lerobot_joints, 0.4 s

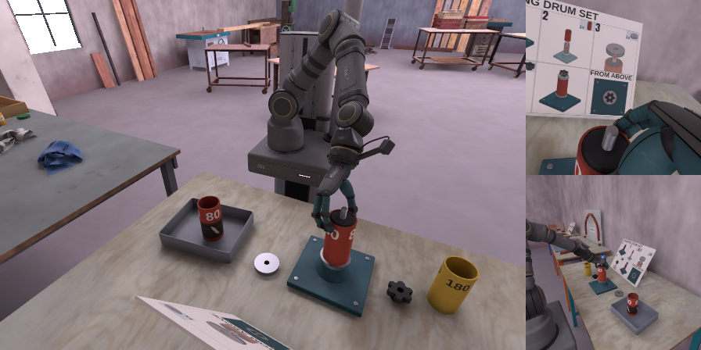R joints -94 30 -61 111 -18 20 107, 483 274 156, 29 40 -87, 80 -60 -1, 50, tips 13 8 105, 18 71 106, 3 70 105. Torso joints 518. Base. Camera 922 304 532, -77 -35 -54, -41 91 -1
{"j1.pos": -93.9, "j2.pos": 30.3, "j3.pos": -60.8, "j4.pos": 111.2, "j5.pos": -18.1, "j6.pos": 20.3, "j7.pos": 107.2, "grip.pos": 62, "thumb_x.pos": 13.3, "thumb_y.pos": 7.7, "thumb_z.pos": 104.7, "index_x.pos": 17.9, "index_y.pos": 70.9, "index_z.pos": 105.5, "middle_x.pos": 3.4, "middle_y.pos": 70.4, "middle_z.pos": 105.4, "t1.pos": 518.4, "forward.pos": 0.0, "left.pos": 0.0, "turn_left.pos": 0.0}

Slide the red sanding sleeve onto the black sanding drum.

{"j1.pos": -94.2, "j2.pos": 29.7, "j3.pos": -61.0, "j4.pos": 111.2, "j5.pos": -18.2, "j6.pos": 20.6, "j7.pos": 107.0, "grip.pos": 70, "thumb_x.pos": 12.7, "thumb_y.pos": 4.4, "thumb_z.pos": 104.6, "index_x.pos": 18.2, "index_y.pos": 74.2, "index_z.pos": 105.4, "middle_x.pos": 3.4, "middle_y.pos": 74.6, "middle_z.pos": 105.3, "t1.pos": 518.5, "forward.pos": 0.1, "left.pos": -0.1, "turn_left.pos": 0.0}
